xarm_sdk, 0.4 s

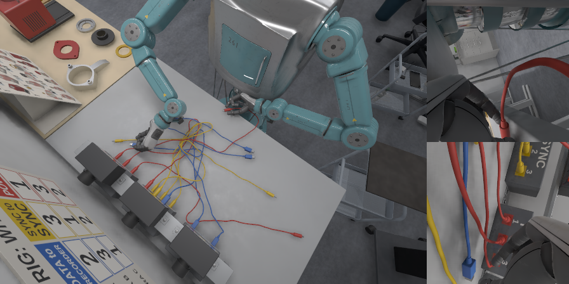R 597 -150 45, 44 -70 -56, 85 53 0, 12, tips 16 28 124, 15 66 125, 7 43 74. L 221 31 11, 66 -52 -54, 63 78 0, 11, tips 15 -28 124, 15 -66 125, 7 -43 74. Base. Camera 658 249 809, -31 -20 -93, -62 78 4
right.set_servo_cartesian([597.2, -150.4, 45.2, 179.9, 55.9, 122.2])
right.set_gripper_position(103)
right.move_thumb(15.5, 28.0, 124.4)
right.move_index(15.4, 66.0, 125.2)
right.move_middle(6.6, 43.2, 74.1)
left.set_servo_cartesian([220.5, 30.7, 10.5, 179.7, 57.1, 141.1])
left.set_gripper_position(99)
left.move_thumb(14.7, -28.3, 124.1)
left.move_index(15.4, -65.8, 124.9)
left.move_middle(6.7, -43.2, 73.7)
base.move(0.0, 0.0, 0.0)

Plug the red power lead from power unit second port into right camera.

right.set_servo_cartesian([597.2, -150.4, 45.1, 179.9, 55.9, 122.2])
right.set_gripper_position(100)
right.move_thumb(15.4, 28.1, 124.3)
right.move_index(15.2, 65.1, 125.1)
right.move_middle(6.5, 43.3, 74.0)
left.set_servo_cartesian([220.4, 31.3, 9.1, 179.5, 56.9, 140.9])
left.set_gripper_position(0)
left.move_thumb(17.2, -53.4, 116.4)
left.move_index(19.5, -43.0, 117.4)
left.move_middle(6.7, -43.3, 68.9)
base.move(0.0, 0.1, 0.0)
